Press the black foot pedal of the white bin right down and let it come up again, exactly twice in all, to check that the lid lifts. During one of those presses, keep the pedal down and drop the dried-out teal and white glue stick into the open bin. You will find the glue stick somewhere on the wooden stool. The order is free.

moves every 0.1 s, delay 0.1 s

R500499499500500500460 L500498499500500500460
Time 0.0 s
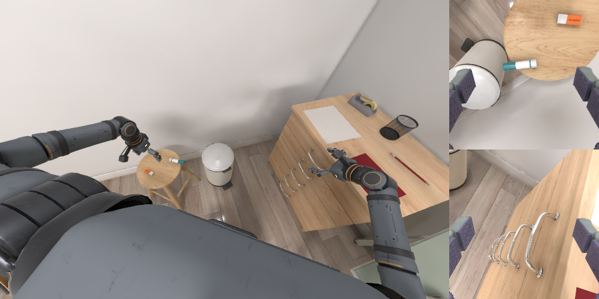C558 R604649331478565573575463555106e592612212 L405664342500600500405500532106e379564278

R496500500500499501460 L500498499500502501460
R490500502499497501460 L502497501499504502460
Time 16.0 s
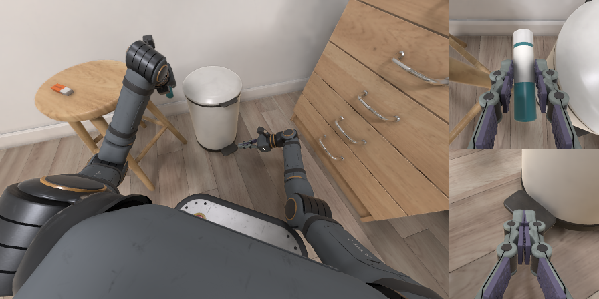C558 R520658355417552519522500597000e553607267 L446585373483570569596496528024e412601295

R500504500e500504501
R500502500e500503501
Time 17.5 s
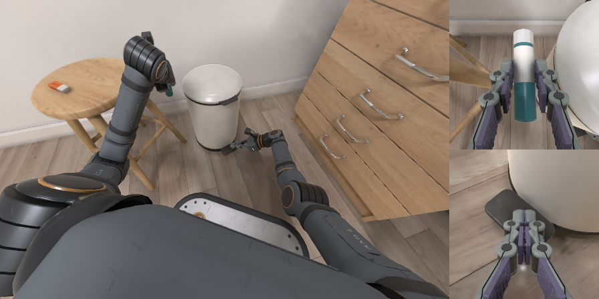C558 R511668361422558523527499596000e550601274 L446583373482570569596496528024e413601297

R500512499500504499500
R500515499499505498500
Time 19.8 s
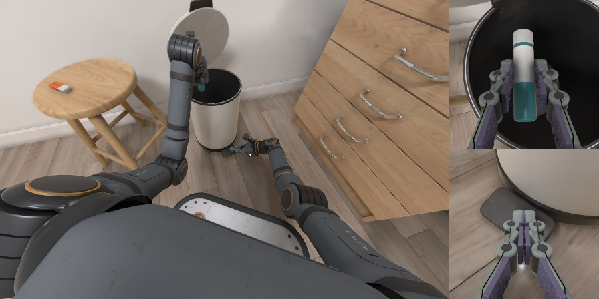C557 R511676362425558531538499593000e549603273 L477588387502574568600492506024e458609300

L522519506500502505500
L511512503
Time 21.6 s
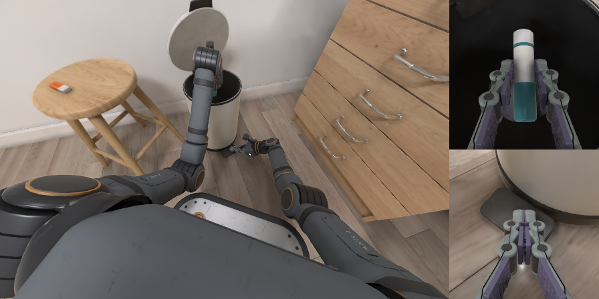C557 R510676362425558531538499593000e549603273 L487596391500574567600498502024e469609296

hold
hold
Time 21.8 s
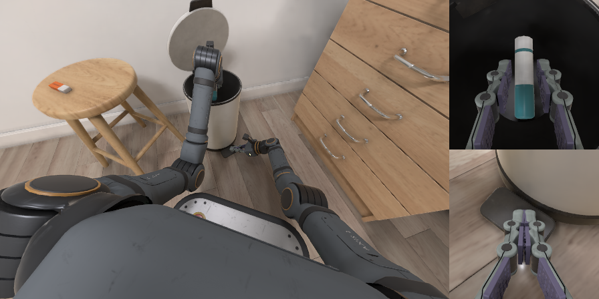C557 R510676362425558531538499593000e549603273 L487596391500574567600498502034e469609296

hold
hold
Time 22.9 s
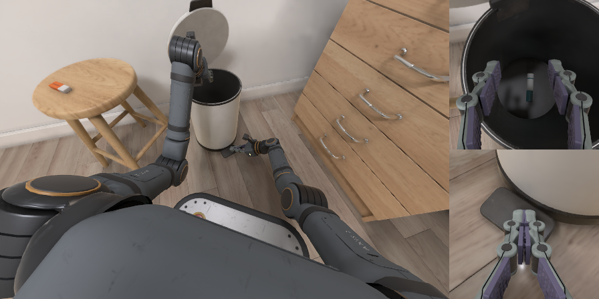C557 R511676362425558531538499593000e549603273 L473587386501572569599491507055e456609300

L441490475501487503500
L443494475501487504500
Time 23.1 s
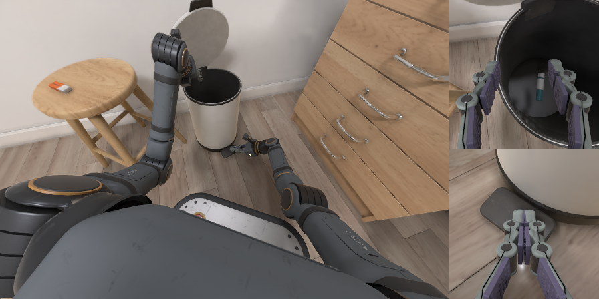C557 R511676362425558531538499593000e549603273 L463584382496571570599492514055e443609301

R501510496 L451497478500488504500
R501508497499500498500 L463499483500491504500
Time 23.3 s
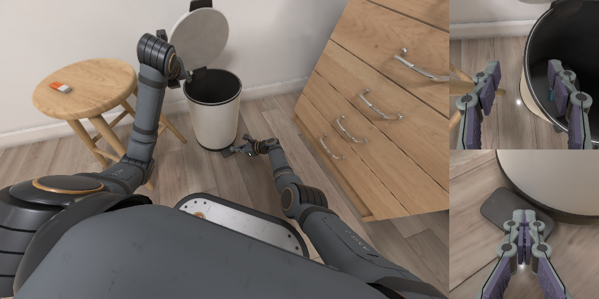C557 R511676362425558531538499593000e549603273 L454583377489570570598494521055e430607300

R501505497499499498500 L477500489500494503500
R501502497499498498500 L489500495
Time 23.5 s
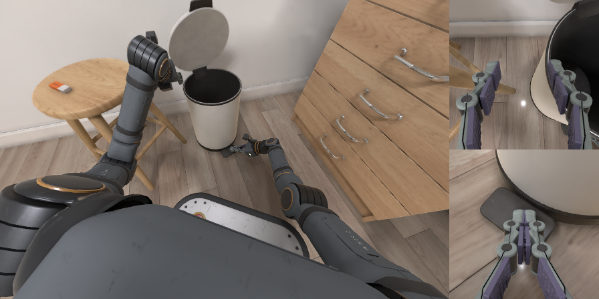C557 R511676362425558531538499593000e549603273 L448583375484570570596496526055e418603298

R501498498499497498500
R501495498499497499500
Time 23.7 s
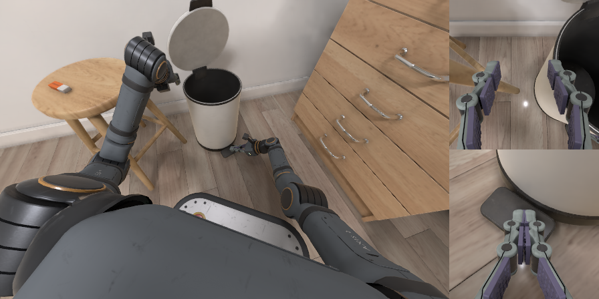C558 R511676361425559530537499593000e549602273 L446583374483570570596496527055e414601297

R501491498500497500500 L499499499
R501487499500496501500
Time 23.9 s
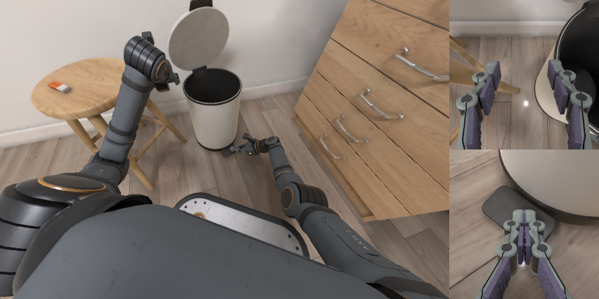C558 R511675361425559529535499594000e549602273 L446583374483570569596497528055e413601297

R500487499500496501500
R500487500500496501500
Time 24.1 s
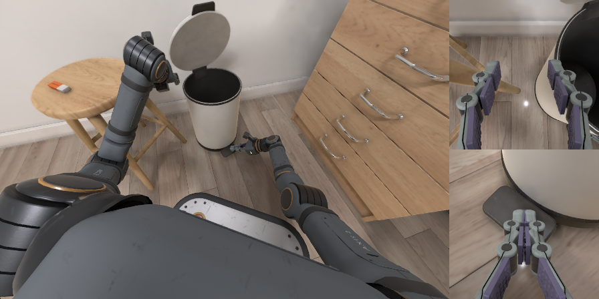C558 R511673361424559527533499594000e549603273 L446583373482570569596497528055e413601297

R500488500500496500500
R500488500501497500500
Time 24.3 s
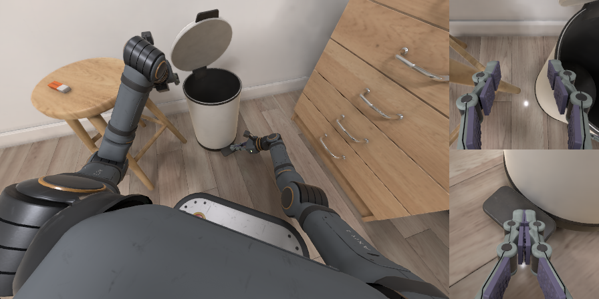C558 R511671361423559525531499595000e549602273 L446583373482570569596497528055e413600297

R499489500501497501500
R499491500
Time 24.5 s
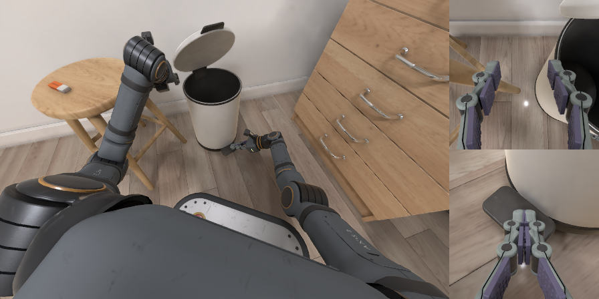C558 R511669361423559524529499596000e549602274 L446583373482570569596497528055e413600297

R500493500500498501500
hold
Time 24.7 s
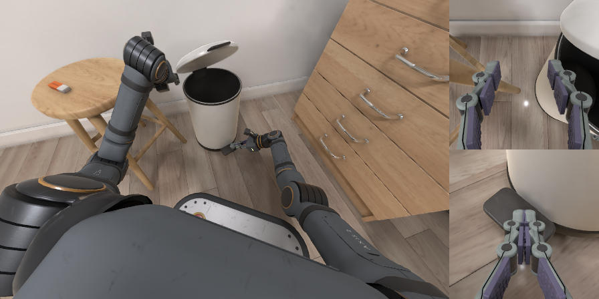C558 R511668361422558523528499596000e549602274 L446583373482570569596497528055e413600297

hold
R500498499
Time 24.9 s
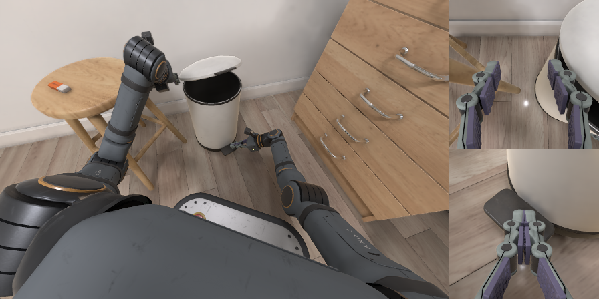C558 R511667361422558522527499596000e549601274 L446583373482570569596497528055e413601297

hold
hold
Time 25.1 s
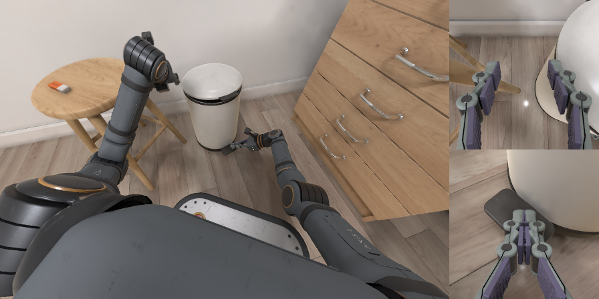C558 R511667361422558522527499596000e550601274 L446583373483570569596497528055e413601297

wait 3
R499499500 L500498499
hold
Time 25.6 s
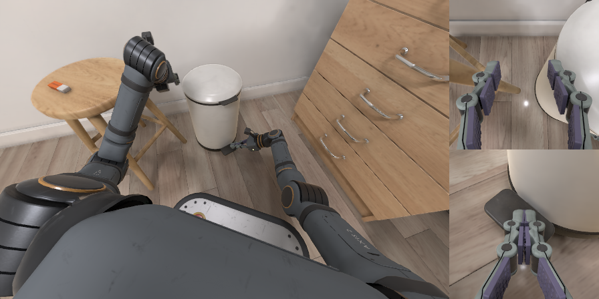C558 R511667361422558522527499596000e549601274 L446583373483570569596497528055e413601297

hold
L501498499
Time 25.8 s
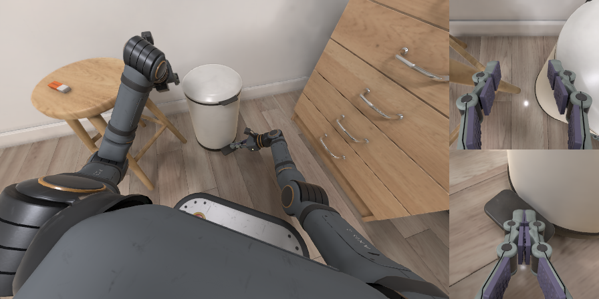C558 R511667361422558522527499596000e549601274 L446583373482570569596497528055e413600297

hold
hold
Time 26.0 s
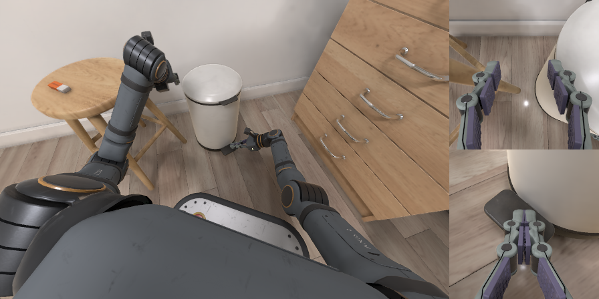C558 R511667361422558522527499596000e549601274 L446583373483570569596497528055e413600297

hold
R500501500
R500504500500501500500
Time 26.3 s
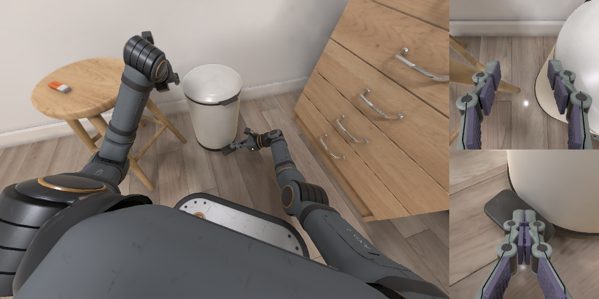C558 R511667361422558522527499596000e549601274 L446583373483570569596497528055e413601297

R500507499500503499500
R500510498500504499500
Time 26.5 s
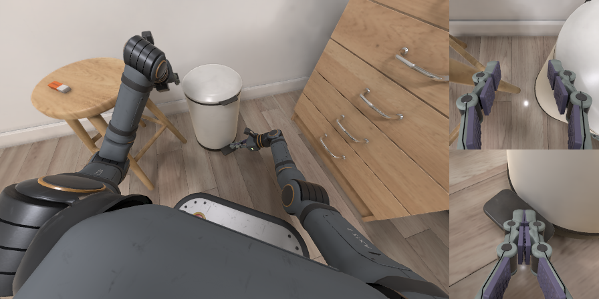C558 R511668361422558523527499596000e550601275 L446583373483570569596497528055e413601297

R500511498500504499500
R500516498500504499500
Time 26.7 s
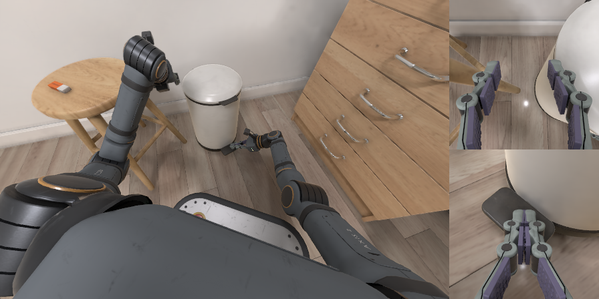C558 R511669361422558524529499596000e549602274 L446583373483570569596497528055e413601297

R500520498499505499500
R500522498499505498500
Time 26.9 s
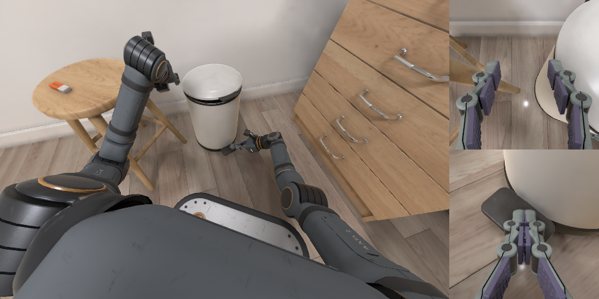C557 R511670362423558526531499595000e549602274 L446583374483570569596497528055e413601297

R500522497499505497500 L500500500
R500521497499504497500
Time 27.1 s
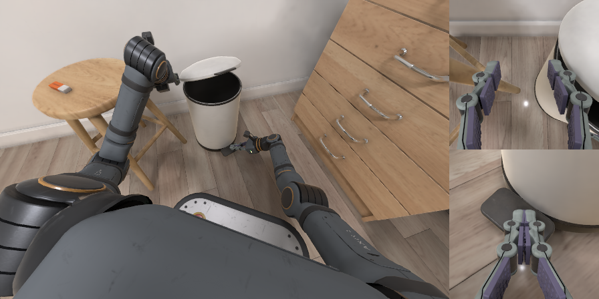C557 R511672362423558528534499594000e549602274 L446583374483570569596497528055e413601297

R500519497499504498500
R500516496498503498500
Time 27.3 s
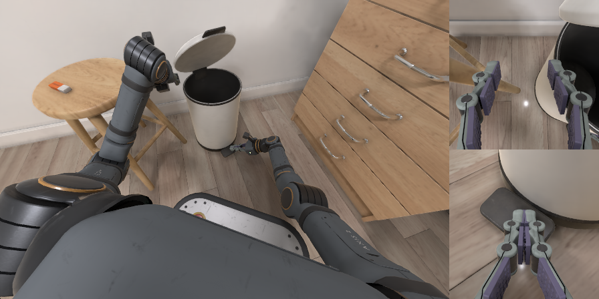C557 R511674362424558530536498593000e549602274 L446583374483570569596497528055e413601297

hold
hold
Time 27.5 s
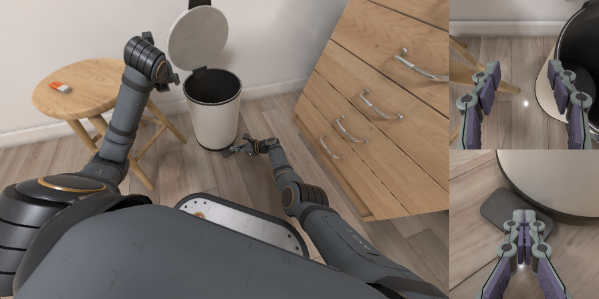C557 R510676362425558531537499593000e550602274 L446583374483570569596497528055e413601297

R501511496499501498500
hold
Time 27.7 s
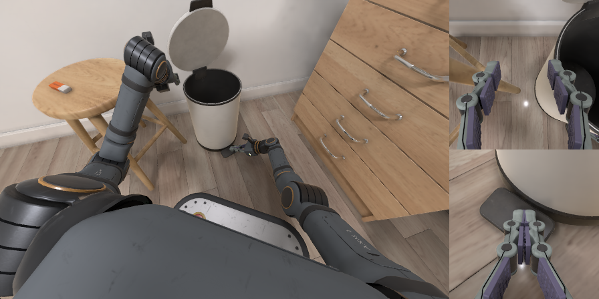C557 R511676362425558531538499593000e549602274 L446583374483570569596497528055e413601297

hold
hold
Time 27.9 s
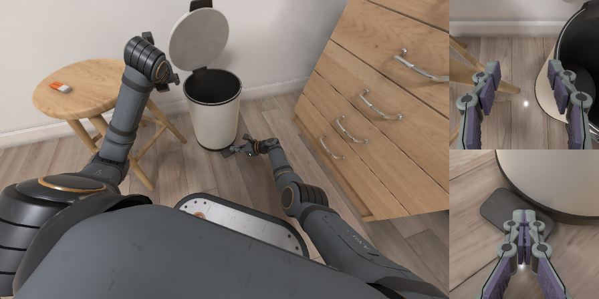C557 R511676362425558531538499593000e550602274 L446583374483570569596497528055e413601297

R500508496
R500505497499499498500
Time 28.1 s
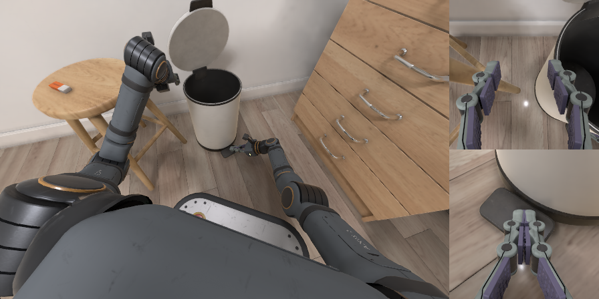C557 R511676362425558532538499593000e549602274 L446583374483570569596497528055e413601297

R500502497499498498500
R501498497499497499500
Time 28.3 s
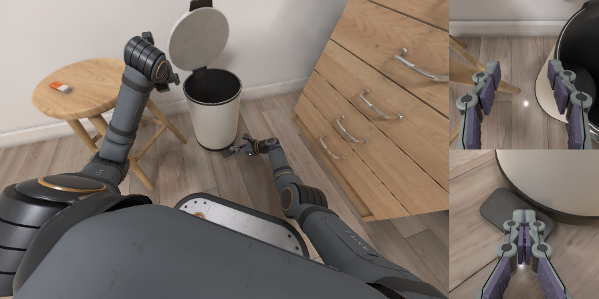C557 R511676362425558531537499593000e549603273 L446583374482570569596497528055e413601297

R501493497499496499500
R501489498499496500500
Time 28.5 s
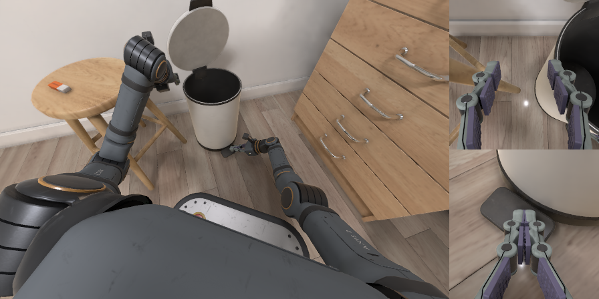C558 R511675361425559530536499593000e549602273 L446583373483570569596497528055e413601297

R500485500500496500500
R499484500500496501500
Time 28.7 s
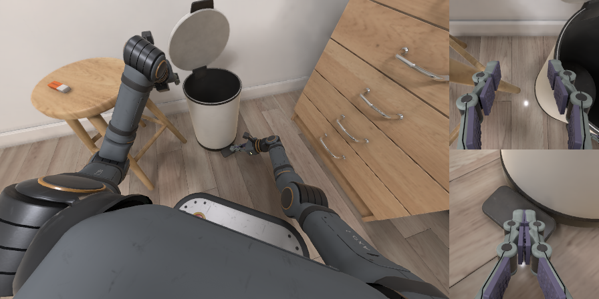C558 R511673361424559527533499594000e549602273 L446583373482570569596497528055e413601297

R499485500501495501500
R500486500501496501500
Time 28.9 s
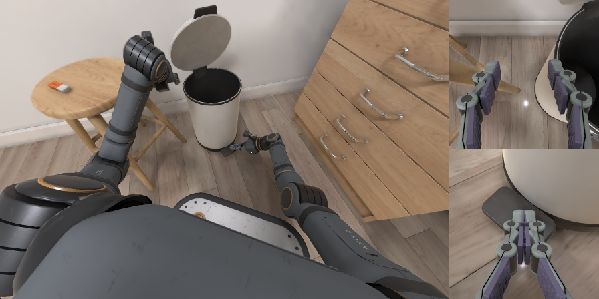C558 R511671361423559526531499595000e549602273 L446583373482570569596497528055e413601297

R500488500501496501500
R500490500
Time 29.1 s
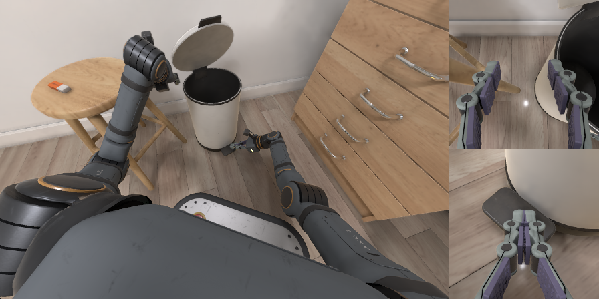C558 R511669361422558524528499596000e549602274 L446583373483570569596497528055e413601297

R500493500500498500500
hold
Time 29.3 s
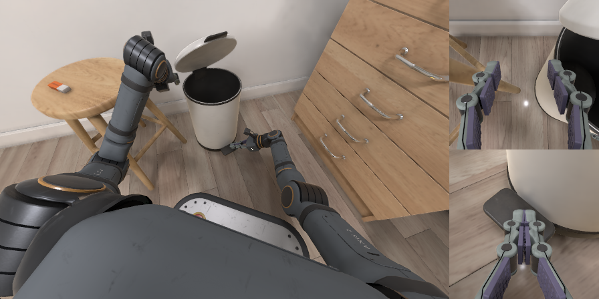C558 R511667361422558523527499596000e549601274 L446583373482570569596497528055e413601297

hold
hold
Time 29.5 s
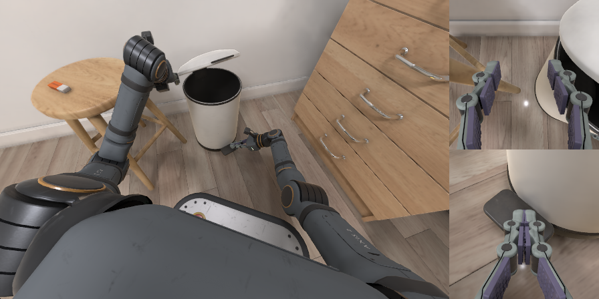C558 R511667361422558522527499596000e549601274 L446583373482570569596497528055e413601297

hold
hold
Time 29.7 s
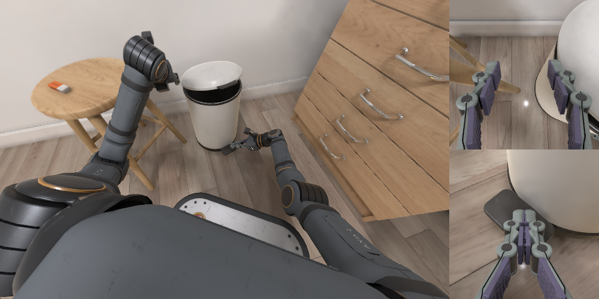C558 R511667361422558522527499596000e549601274 L446583373482570569596497528055e413601297

hold
R504496498500500500540
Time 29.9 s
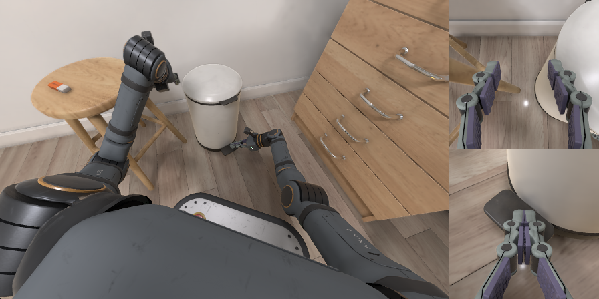C558 R511667361422558522527499596000e549601274 L446583373483570569596497528055e413601297

R509492496500499498540
R520485493499498496540
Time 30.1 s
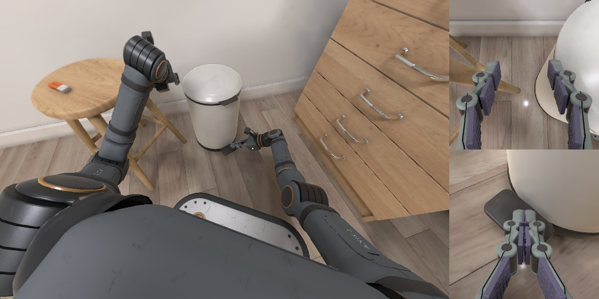C558 R512666361422559522527499596000e549602273 L446583373483570569596497528055e413601297

R528479490498497494540
R534474488498496492540
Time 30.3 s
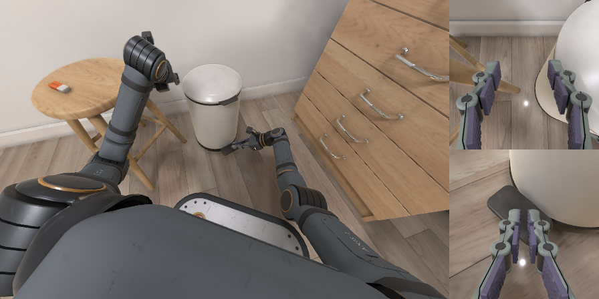C558 R516663359424562521525499597020e549605270 L446583373483570569596497528055e413601297

R535474487498495492535
R529478489498496493500
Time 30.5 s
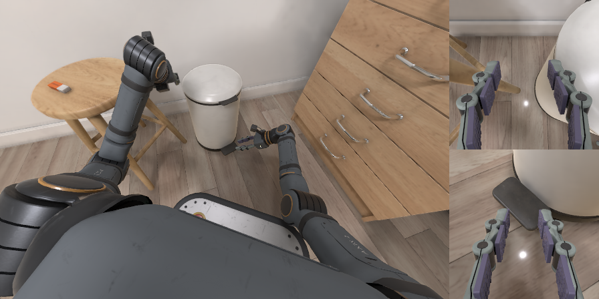C558 R520660358426565519523499597041e549606269 L446583373483570569596497528055e413601297

R521485492498497495500
R511491495
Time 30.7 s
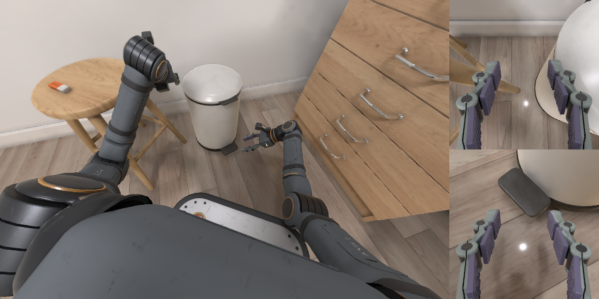C558 R526656356429568516521499598055e551608267 L446583373483570569596497528055e413601297

hold
hold
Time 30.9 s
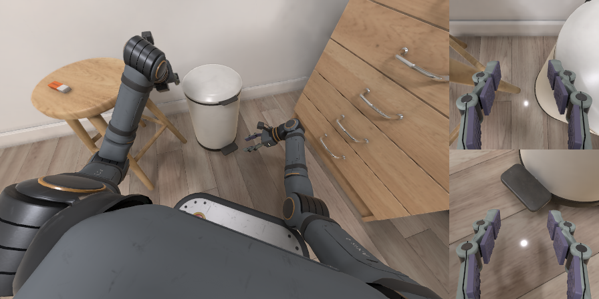C558 R527655355429569515520499598055e551608267 L446583373482570569596497528055e413601297

hold
hold
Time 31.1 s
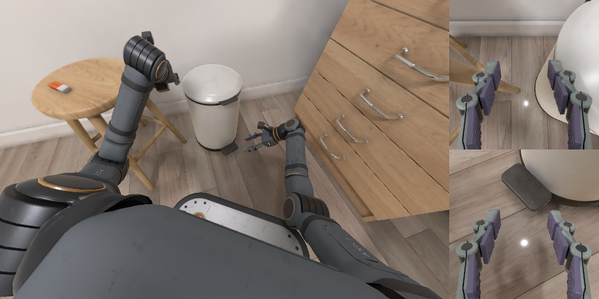C558 R527655355429569515520499598055e551608267 L446583373483570569596497528055e413601297

hold
hold
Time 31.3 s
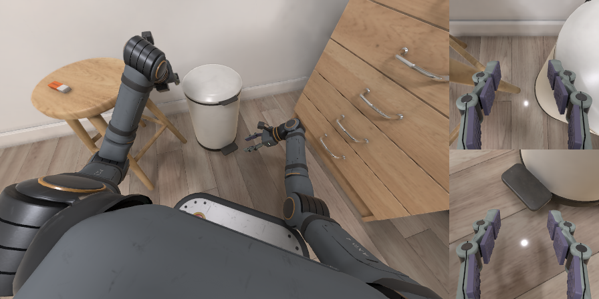C558 R527655355429569515520500598055e551607267 L446583373483570569596497528055e413601297

hold
hold
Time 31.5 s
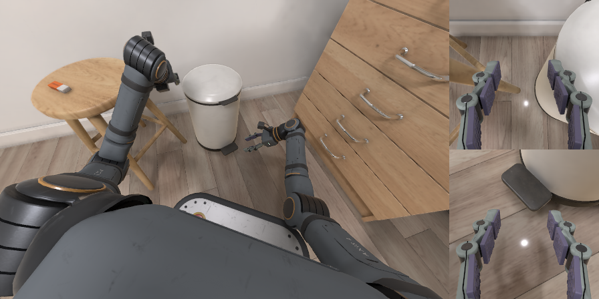C558 R527655355429569515520500598055e551607267 L446583373483570569596497528055e413601297

hold
hold
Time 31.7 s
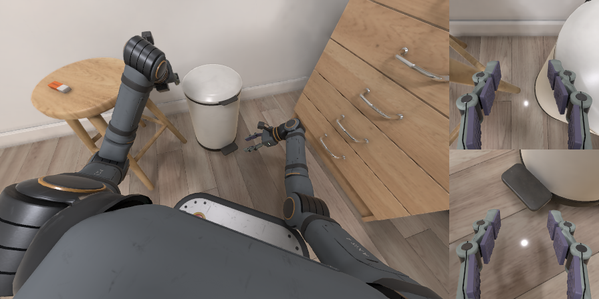C558 R527655355429569515520500598055e551607267 L446583373483570569596497528055e413601297

done
